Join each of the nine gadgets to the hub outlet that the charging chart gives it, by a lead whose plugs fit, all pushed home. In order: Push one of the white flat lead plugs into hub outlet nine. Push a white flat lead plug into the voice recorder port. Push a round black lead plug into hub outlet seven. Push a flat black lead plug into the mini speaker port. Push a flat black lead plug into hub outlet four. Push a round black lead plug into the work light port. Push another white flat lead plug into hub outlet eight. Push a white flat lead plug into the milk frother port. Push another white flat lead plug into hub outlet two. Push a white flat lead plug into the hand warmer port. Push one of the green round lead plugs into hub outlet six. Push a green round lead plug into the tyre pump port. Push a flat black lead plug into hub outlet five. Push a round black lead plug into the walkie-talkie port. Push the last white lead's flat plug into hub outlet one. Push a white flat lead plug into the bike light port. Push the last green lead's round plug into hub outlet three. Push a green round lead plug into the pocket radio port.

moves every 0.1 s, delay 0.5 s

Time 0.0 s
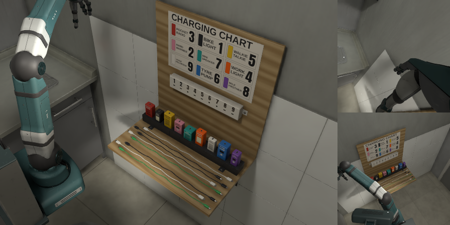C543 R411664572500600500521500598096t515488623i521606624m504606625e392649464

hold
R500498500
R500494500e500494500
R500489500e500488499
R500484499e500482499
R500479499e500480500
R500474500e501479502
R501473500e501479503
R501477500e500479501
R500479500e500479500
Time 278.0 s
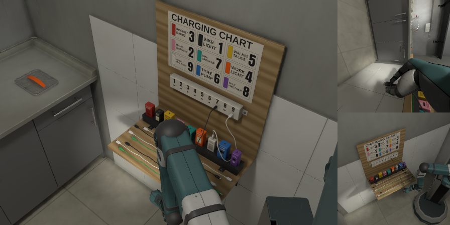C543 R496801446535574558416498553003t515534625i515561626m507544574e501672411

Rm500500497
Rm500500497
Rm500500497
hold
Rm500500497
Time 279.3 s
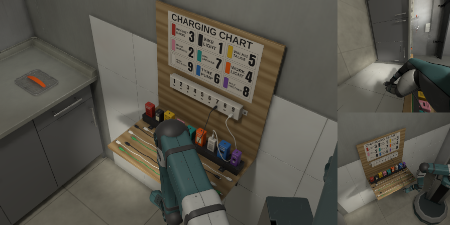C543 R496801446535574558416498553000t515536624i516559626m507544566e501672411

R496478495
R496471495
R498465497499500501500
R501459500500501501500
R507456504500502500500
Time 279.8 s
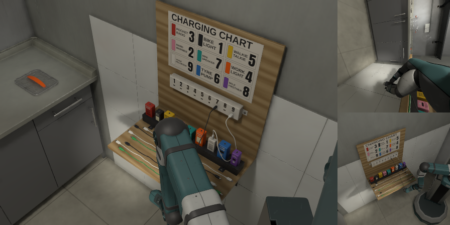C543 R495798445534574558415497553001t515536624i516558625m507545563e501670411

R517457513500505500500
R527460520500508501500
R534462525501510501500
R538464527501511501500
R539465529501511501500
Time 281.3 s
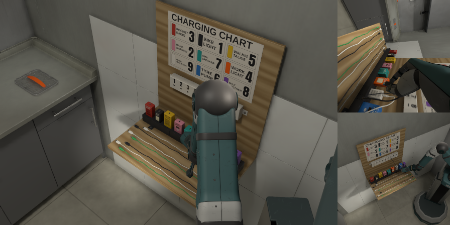C543 R528743468547575547437491577001t516536624i516558625m507545563e524622390

hold
hold
R500501500
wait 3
B501500499
B505500496
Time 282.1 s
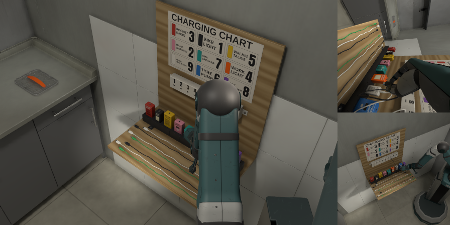C543 R531741470547575546438491578001t516536624i516558625m507545563e526621389

B510500492
B516500490
B521500487
B527500484
B532500481
B537500478
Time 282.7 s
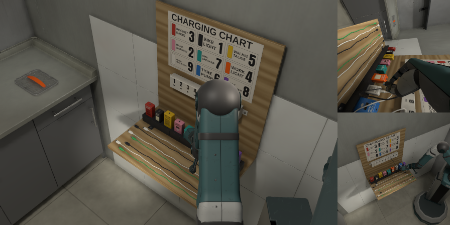C543 R532741470548575545439491579001t516536624i516558625m507545563e526621389

R500500500 B542500473
R501500500 B546500468
B550500463
B555499457
R500500500 B559499452
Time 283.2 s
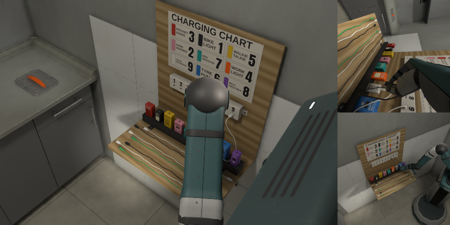C543 R531741472551575541446491583001t516536624i516558625m507545563e518621391

B562499449
B564498446
R501500500 B567498441
B570497440
R500500501500500500500 B571497438
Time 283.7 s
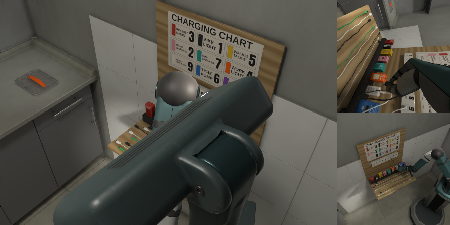C543 R526741475557575534458491590001t516536624i516558625m507545563e502621397

B573496436
B574496435
B576496435
B575496436
B575496435
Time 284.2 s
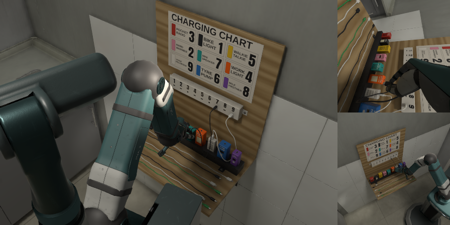C543 R521741481563575521477491597001t516536624i516558625m507545563e482621409

B575496436
B574496436
B573496437
B571496439
B569496441
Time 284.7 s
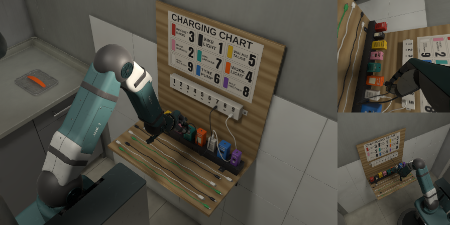C543 R518741488566575506501491600001t516536624i516558625m507545563e463621428

B566496444
B563496447
B560497450
R500500500 B556497454
B553497457
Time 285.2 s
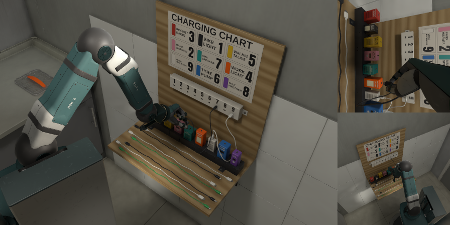C543 R517741495565575490524491597001t516536624i516558625m507545563e450621449

B548498460
B544498464
B539498467
B535498471
R500500500 B529499477
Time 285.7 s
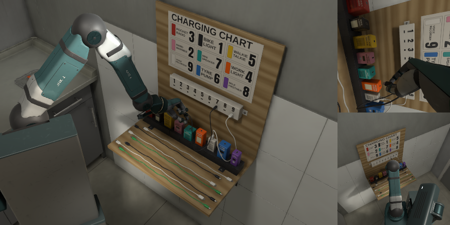C543 R517741501562575478543491590001t516536624i516558625m507545563e442621470

B524499482
R500500500 B518499486
B513499489
B507499494
hold
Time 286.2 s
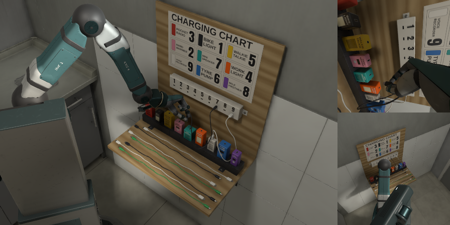C543 R518741506559575469555491583001t516536624i516558625m507545563e440621485

hold
hold
hold
hold
hold
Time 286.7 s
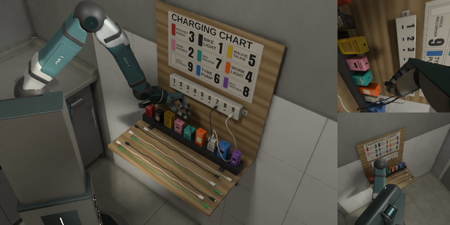C543 R518741508557575467558491581001t516536624i516558625m507545563e439621491

Rt503512496i501490497
hold
hold
Rt501511496 B500500500
hold
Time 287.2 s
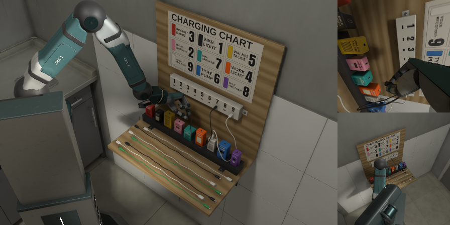C543 R519741508557575467559491581001t516536624i516558625m507545563e439621491

hold
R507514505505504502500t500510497i502488496
R512527509510507503500
R510531507508505503500t499510497
R504527503503502501500
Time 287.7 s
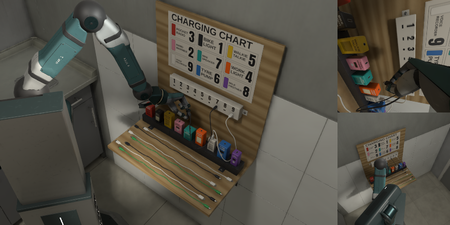C543 R519741508557575467559491581000t517537624i516559626m507545563e439621491

R500516501
hold
hold
hold
hold
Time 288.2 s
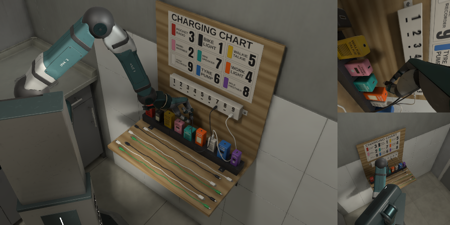C543 R522750510552580470564486576001t517536624i516559626m507545563e446628493

hold
R500499500
hold
hold
hold
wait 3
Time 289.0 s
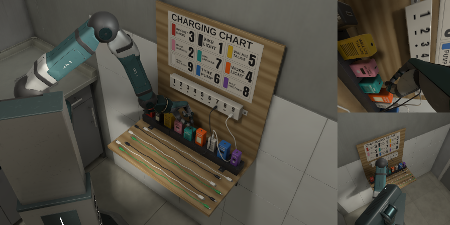C543 R522754510552580471564486575001t516536624i516559626m507545563e448632493

R500502500499499500500t500513496i502486495
R500505501498499499500i502485494
R500507501498498499500t500514495
R500507500498498499500t501514495
R500505500
R500503500
R500503500
R500503500
hold
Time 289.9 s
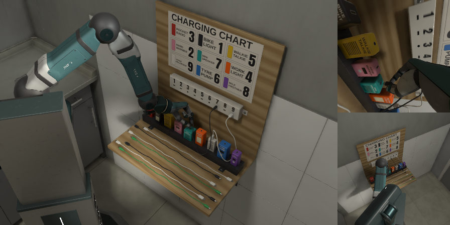C543 R522756511553579470563487577000t515536624i516558625m507545563e449633494

hold
hold
hold
hold
R499502500t502520492i504480492
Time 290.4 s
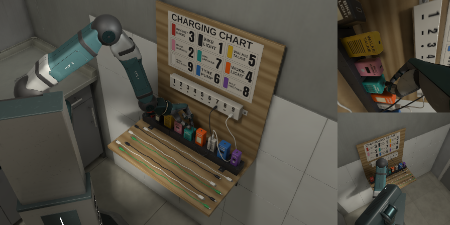C543 R522758511554578470562487577000t515536624i516558625m507545563e450635494

Rt502522491i504478490
R499503500t502522491i503477490
R499504499t504521492
hold
R500504499t507521492
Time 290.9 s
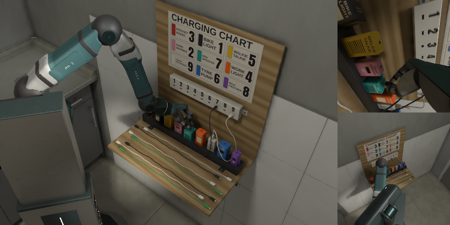C543 R522758511554578470562487577000t515536624i516558625m507545563e450635494

hold
hold
hold
hold
hold
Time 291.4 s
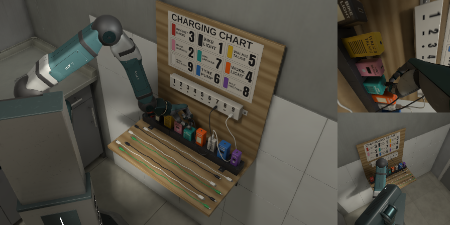C543 R522758511555578470562487577000t513538624i519558625m507545563e450635494

R500503498t508521492
hold
R500504498
hold
R499504499
R499504499500500501500
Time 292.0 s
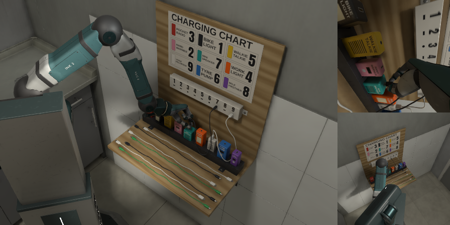C543 R522759511555578470562487577000t513538624i518559626m507545563e451635494

Rt508521491
hold
hold
R499505499t508525489i503472486
R499506499t509526488i504471485
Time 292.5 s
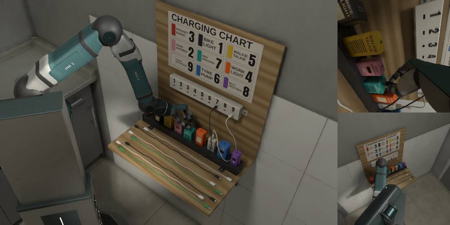C543 R522759510555578470562487577000t514538624i518559626m507545563e451635494

hold
R500506500t508527488i506472487
hold
hold
hold
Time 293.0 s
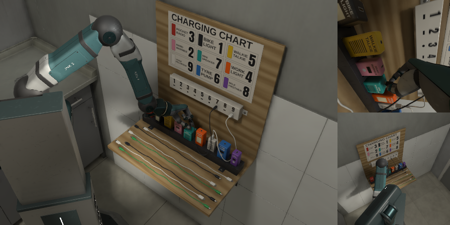C543 R522759510554578470562487577000t515538624i517559625m507545563e451635494

hold
R501506500
R502506501
R501506501t504527487i506472486
R501504501
hold
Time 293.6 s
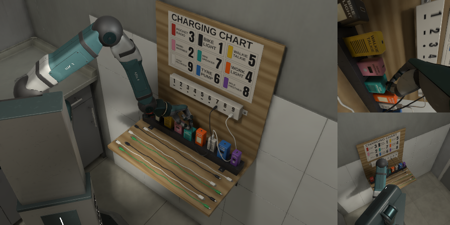C543 R522759510554578470562487577000t518537624i516558625m507545563e451636494

Rt501527488
hold
hold
R501503501
R502503502t500527487
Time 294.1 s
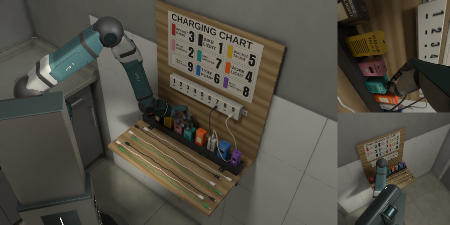C543 R522760511554578470562487577000t520538624i516558625m507545563e451637495

R502502502
R502501502
hold
hold
hold
R501501501t500514495i503485494
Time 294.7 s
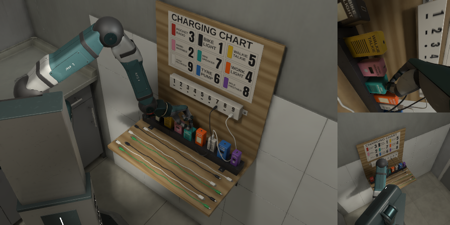C543 R522760511554578470562487577000t519537624i516558625m507545563e451637495

Rt500500501i500499500
Rt500498500i500502500
Rt500497500i499504500
hold
hold
Rt501499499
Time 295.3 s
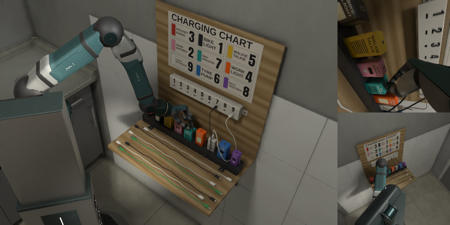C543 R523760511554579470562487577000t518537624i516558625m507545563e451637495

hold
hold
hold
R499498500500500500500
R499494500t498499501m500500502
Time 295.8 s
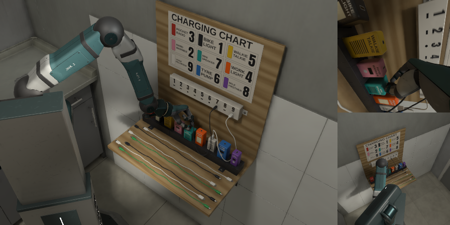C543 R523760511554579470562487577007t518532624i515562625m507545563e451637495

R499491501t497499501i500501500m500499507
R499491501m500499505
R499491500m499499507
R499491500m499500505
R499493500t499500500m500500505
R499497500
Rm500500502
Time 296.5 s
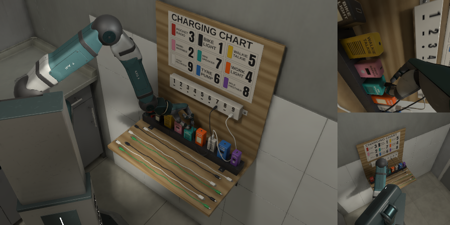C543 R523758512554579470562487578008t517531624i515563625m507544567e450635495

hold
hold
hold
R501500499t500506500i500496500
R502501498
Rt500506500i500495500
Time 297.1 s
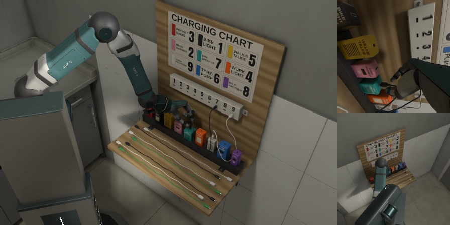C543 R522755512554579470562487578008t515531625i515563625m506544574e448632494

Rt500502500
Rt500508497i501492497m500500499
Rt500501500i501498500m499500500
Rt500508498i501494498m500500499
R500501500t501515495i502487495m500500497
R499502500t502520491i503481491
R500502500t501515494i503485494m500500497
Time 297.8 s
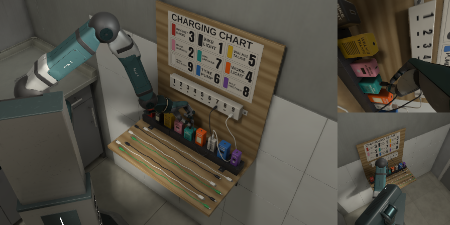C543 R523755511554579470562487577000t515537625i516558625m506544574e448632494

R500502500t500511495i501488495m500500497
Rt499510496i499489496m500500497
Rt499509496i500491496m500500497
Rt500508497i501492497m500500497
R499502500t501509497i502491497m500500497
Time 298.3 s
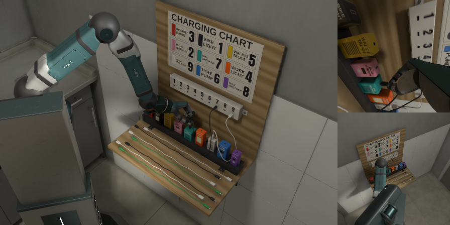C543 R523755511554579470562487577000t517543623i517554624m506544572e449633494

R499503500t501512495i502488495m500500497
R499504501t501513495m500500497
R499505501i502488495m500501498
R498506501m500501498
R499506500
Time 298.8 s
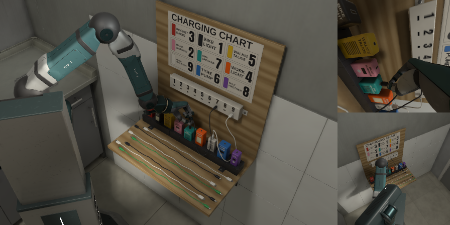C543 R523755511554578470562487577000t516542623i517553624m506544567e449633494

hold
hold
hold
R501506500
hold
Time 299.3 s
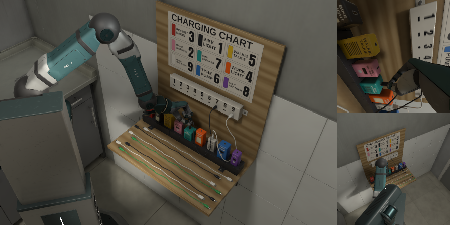C543 R522756511554578470562487577000t516542623i517553624m506545563e449633494

R501507501
R500508501
hold
hold
hold
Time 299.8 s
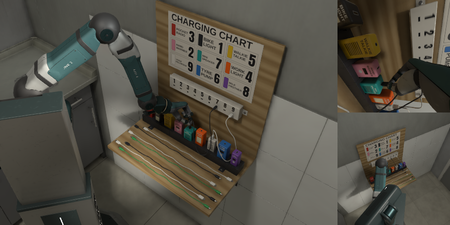C543 R522756511555578470562487577000t516542623i517553624m506545563e449633494

hold
R500508500
hold
R501508501
hold
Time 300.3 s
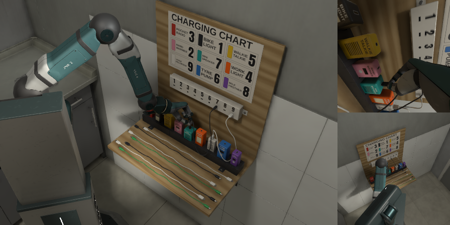C543 R522756511555578470562486577000t516543623i517553624m506545563e449634494

hold
hold
hold
R500505500t501510496i502489496m500500501
R501503500t501499499i501499499m500500502
R501501499t500488501i499510501m500500506
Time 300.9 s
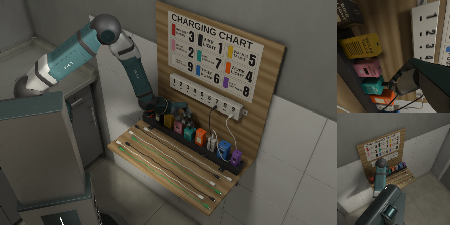C543 R522757511555578470562486577000t515543623i517553624m506545563e450634495

R501499499t500484502i498514501m500499506
R500497500t501484502i498514501m500499505
R499495501t500492501i499507501m500500503
R496493502i500501500m500500502
R494490503m500500502
R491486505501500500500t500501500m500500502
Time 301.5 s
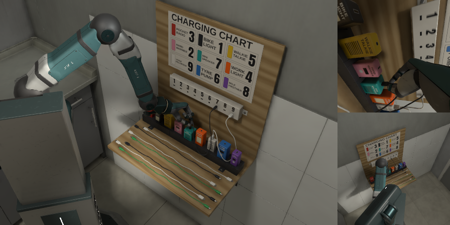C543 R523757511554579470562487577000t515537623i516559625m506545567e449634494

R486482508503500501500m500500502
R477478512509503502500m500500502
R469475515514505502500
R469478515516506502500
R476484512514505503500m500500501
